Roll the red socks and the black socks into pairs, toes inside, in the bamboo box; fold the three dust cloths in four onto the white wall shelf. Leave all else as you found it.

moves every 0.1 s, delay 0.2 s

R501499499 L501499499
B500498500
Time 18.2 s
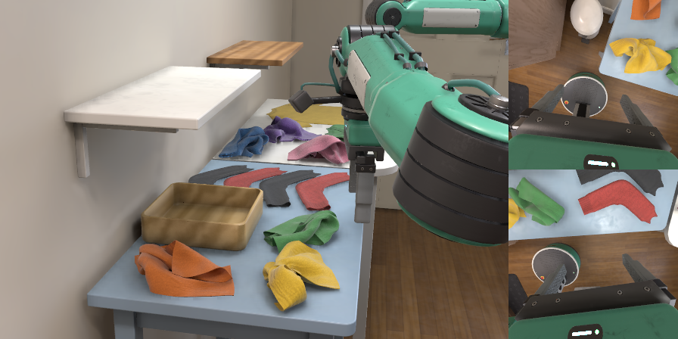C518 R573576584500600500508500600110e666523593 L540579453500600500509500600110e544535361

B500492499
B499484498
B499476497
B499469496
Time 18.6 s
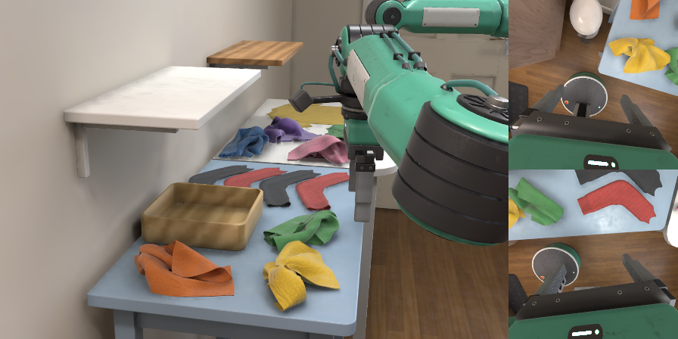C518 R573576587500600501509499600110e666523597 L540579456500600501509499600110e545535365

B499462495
B498455494
B498449493
B497444493
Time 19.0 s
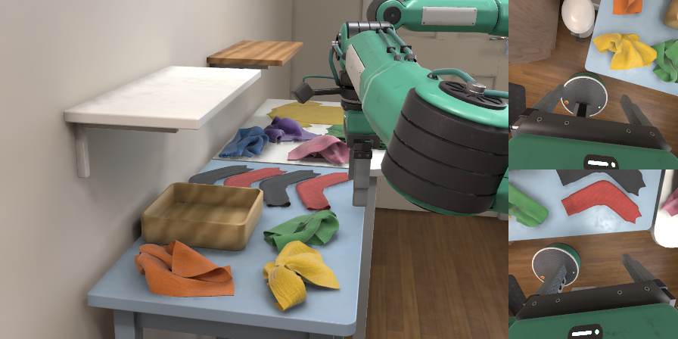C518 R577576604500600500510500599110e671523612 L542579474500600500511500599110e546535382

B497439492
B497435491
B497431491
B497430491
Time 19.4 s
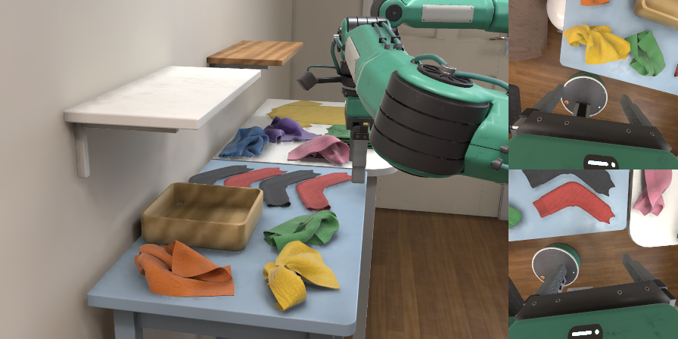C518 R586576635500600500513500599110e678523637 L548579506500600500513500599110e548535410

B497429491
B497428490
B497429491
B497431491
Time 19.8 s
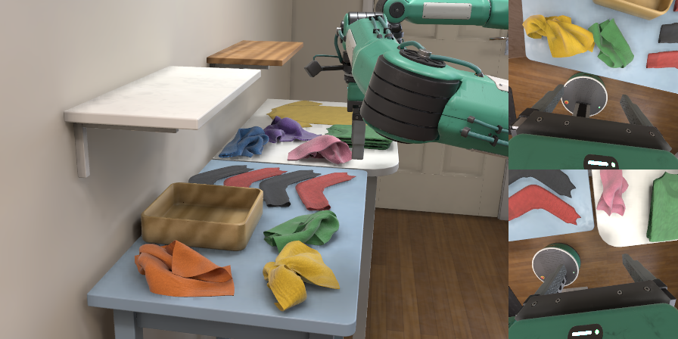C518 R595577663500600500515500599110e688523666 L553579535500600500516500599110e551535443

B497433491
B497437491
B498440492
B498445493
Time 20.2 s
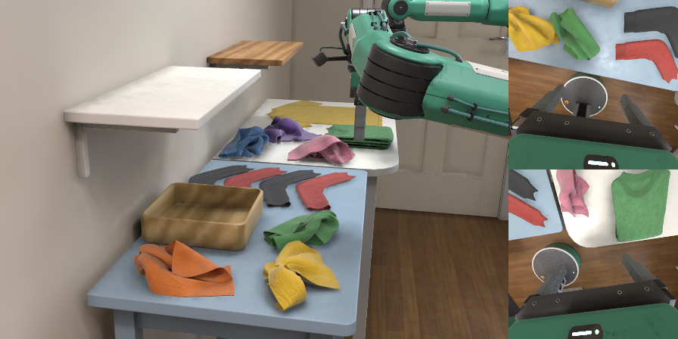C518 R606577697500600500518500598110e698523694 L560579570500600500519500598110e556535474

B498451494
B498457494
B498465495
B499472496
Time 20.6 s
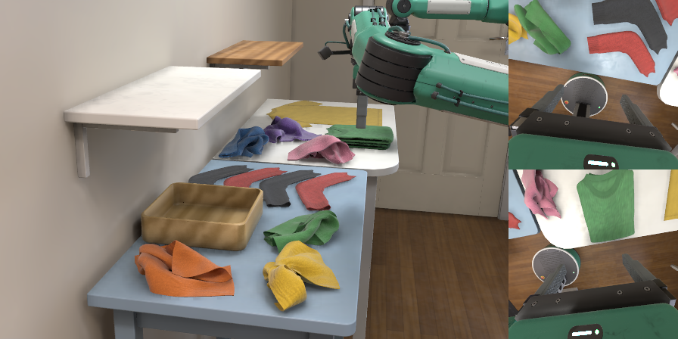C518 R613577718500600500520500598110e706523714 L566579592500600500520500598110e559535497

B499479498
B500487498
B500494499
hold
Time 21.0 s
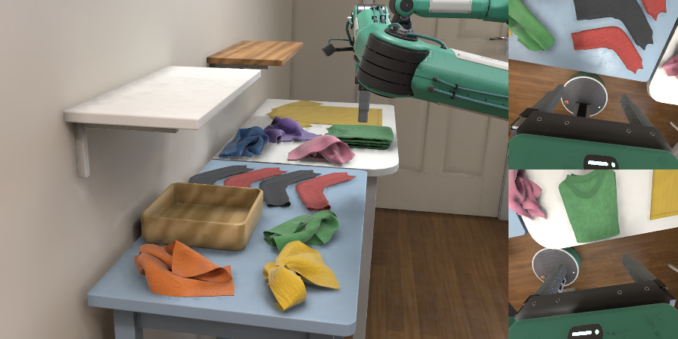C518 R616577726500600500521500598110e709523723 L568579600500600500521500598110e561535507

R501498498
hold
hold
hold
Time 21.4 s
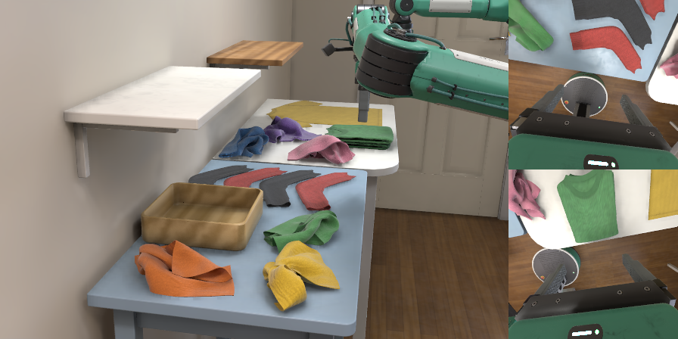C518 R616576726500600500521500598110e710523724 L568579600500600500521500598110e561535508

hold
hold
B501500500
B509500500
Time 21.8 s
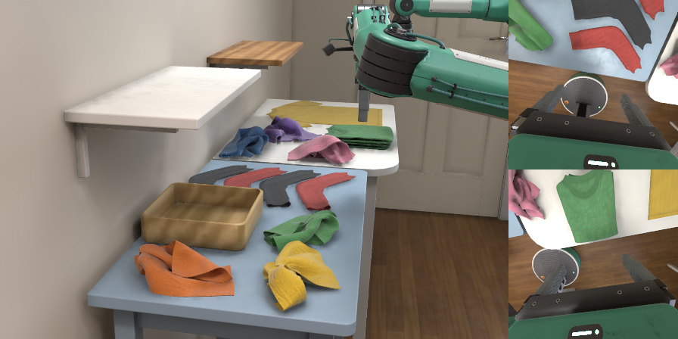C518 R616576726500600500521500598110e710523724 L568579600500600500521500598110e561535508

B522500500
B535500500
B543500500
B544500500
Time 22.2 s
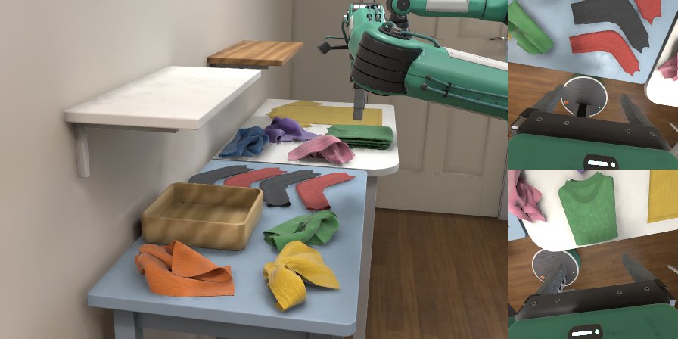C518 R607576728500600500521500598110e701523725 L558578602500600500521500598110e553535510

B536500500
B521500500
hold
hold
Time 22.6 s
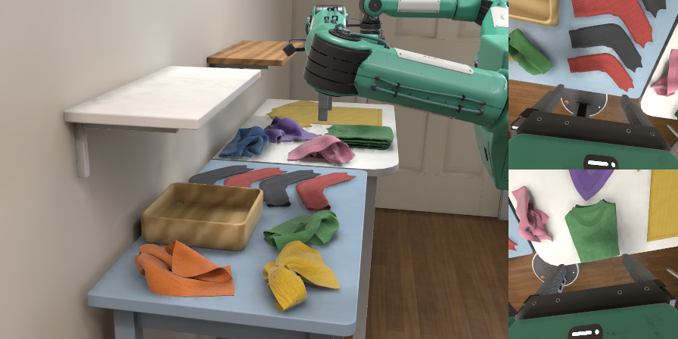C518 R593577731501600500521500598110e687523728 L544579605501600500521500598110e538535513

hold
hold
hold
hold
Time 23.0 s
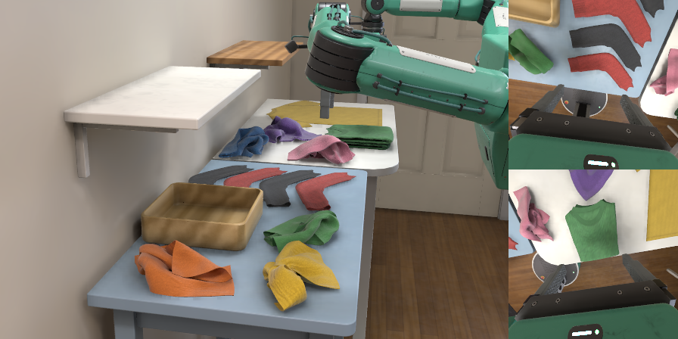C518 R595576731500600500521500598110e687523728 L546578605500600500521500598110e539535513

hold
hold
R501499499
R500501499500501500500 L500500499
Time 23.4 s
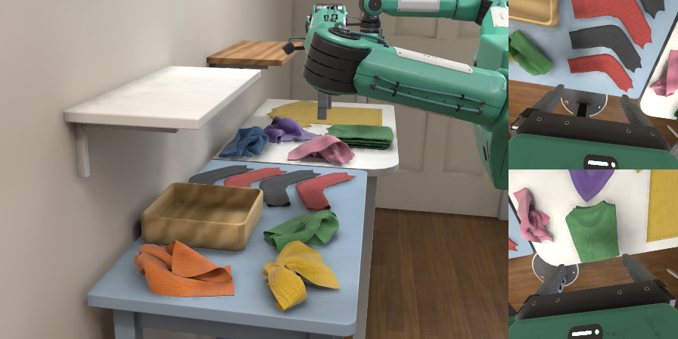C518 R594576731500600500521500598110e687523728 L545578605500600500521500598110e538535513

R500503500499502501500
R501505501497504502500e501513504
R501508501496505502500e500519506
R499511501495506502500e499524508
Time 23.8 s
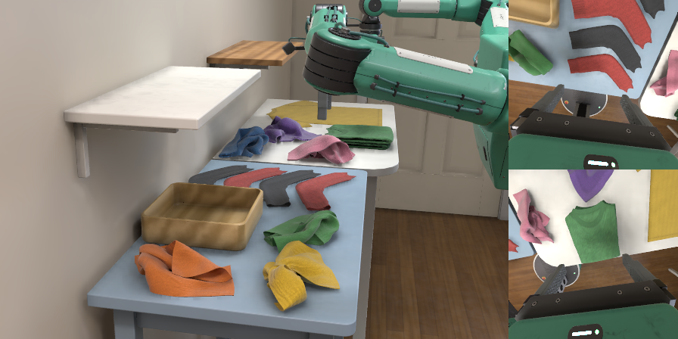C518 R594578731499600497525503597110e688525729 L545579605500600500521500598110e538535513

R497513500494507502500e499526508
R494517499493509503500e496531509
R491519496493509503500e495535509
R487521493492509502500e488540510
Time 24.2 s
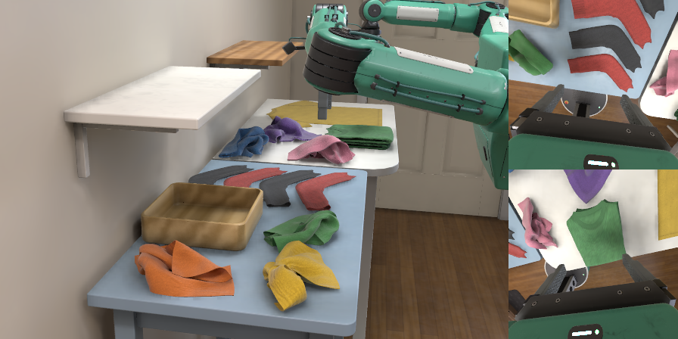C518 R591585732494599488535513593110e688536732 L545579605500600500521500598110e538535513

R483522490491509501500e484543510
R478522486490509501500e479541508
R472521480491508501500e474542507
R468520475491506500500e467541506 Le500501501
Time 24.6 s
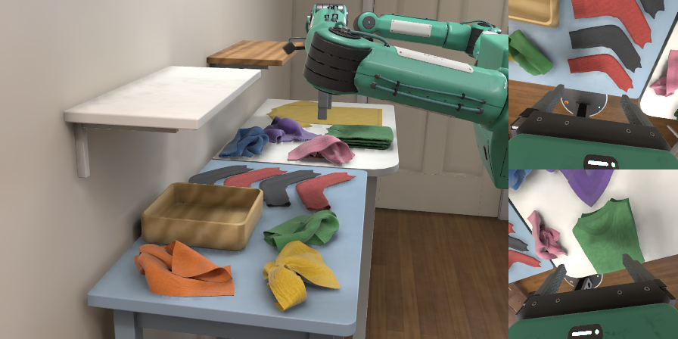C518 R583595727490597476546526585110e682552736 L545579605500600500521500598110e538535513

R463516471492505500500e461536504
R458512464492504499500e454532502
R456508460494503498500e448528499
R456504457496503498500e446521496
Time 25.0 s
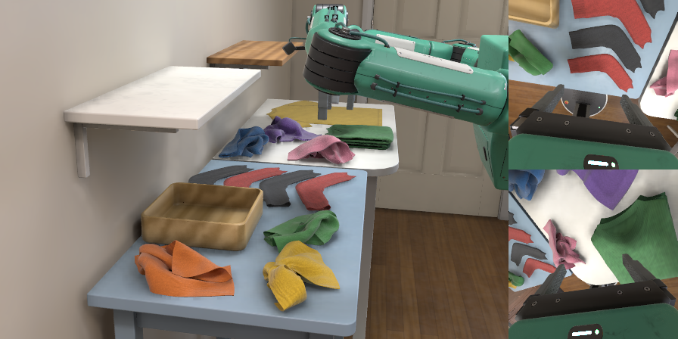C518 R569601716489594466552534578110e666567737 L545579605500600500521500598110e539535513

R456501454497502497500e443514493
R458499452499502496500e443505491
R462497451502502494500e442498488
R465495450505502494500e442493485
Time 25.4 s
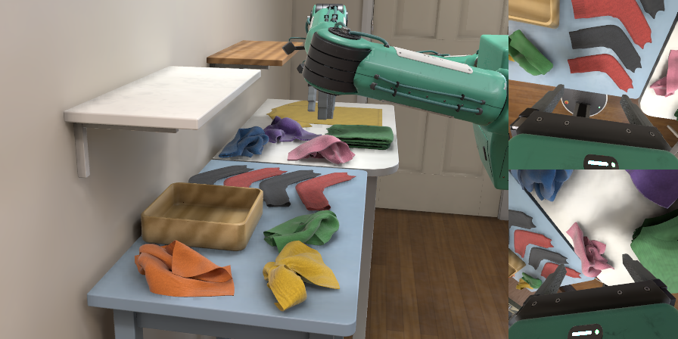C518 R548603694494593463557533575110e643573735 L545579605500600500521500598110e539535513

R468492452507502495500e445487483
R472490456508503496500e450482482
R476488460509503497500e455479481
R479487464510503498500e457476479
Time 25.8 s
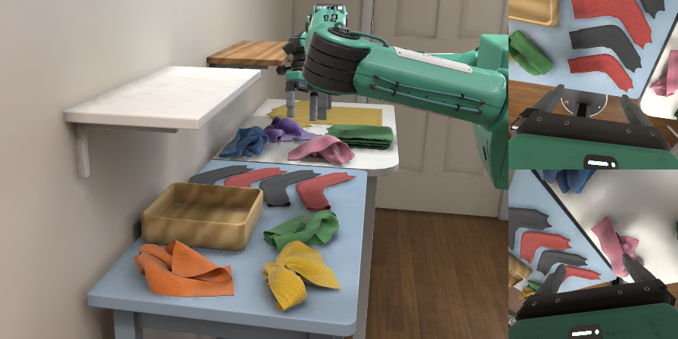C518 R535599675500596474562520576110e620567728 L545579605500600500521500598110e538535513

R500500501500501500500
hold
hold
R500500499
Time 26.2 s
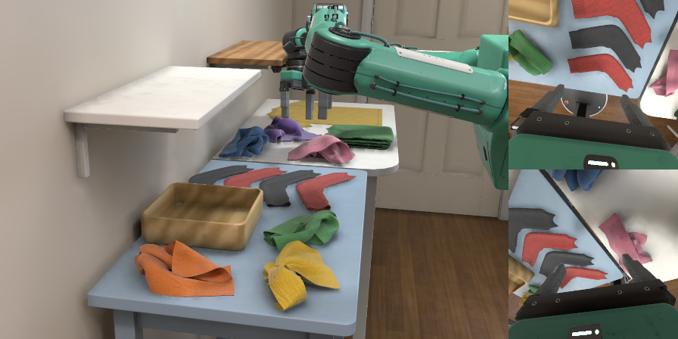C518 R534599675500597474562520576110e617566726 L546579605500600500521500598110e539535513

L500500498
R501500499500500500493
R508500495 L500500499
R515500489500500500490
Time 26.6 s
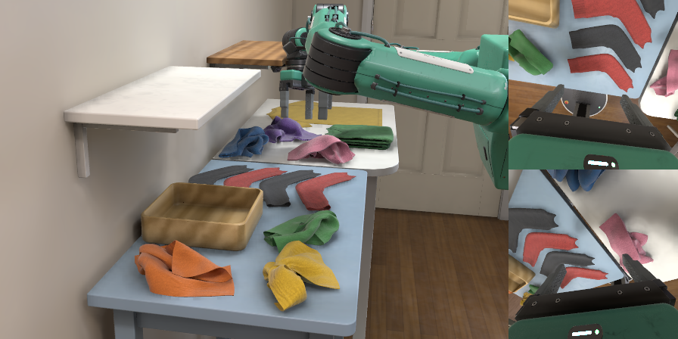C518 R535599674500597474562520575103e617566726 L545579605500600500521500598110e538535513

R519498487
R520498486
R513499491
R505499496
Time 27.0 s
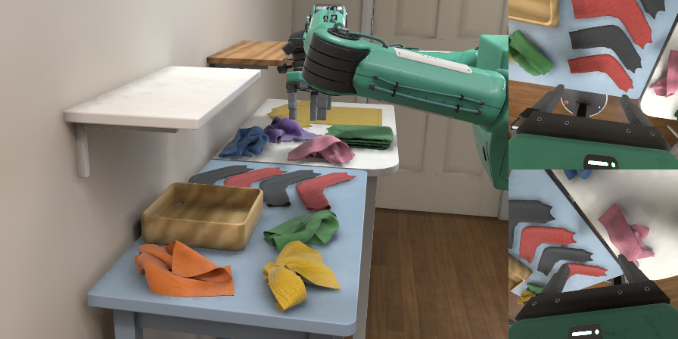C518 R542599669500597474562520575095e621566728 L545579605500600500521500598110e538535513

hold
hold
R501499499
hold
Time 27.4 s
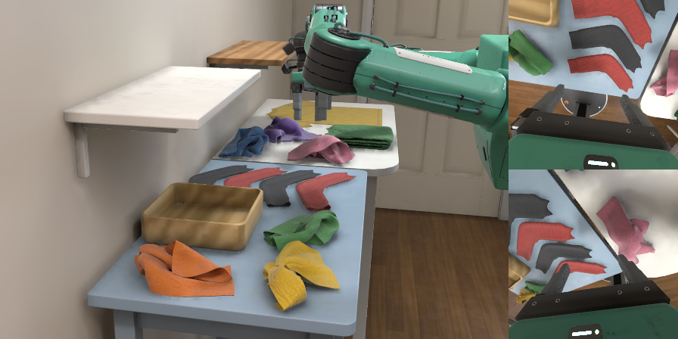C518 R542599669500597474563520575095e621566728 L545579605500600500521500598110e538535513

R502499499
R502498498
hold
hold
R501499499
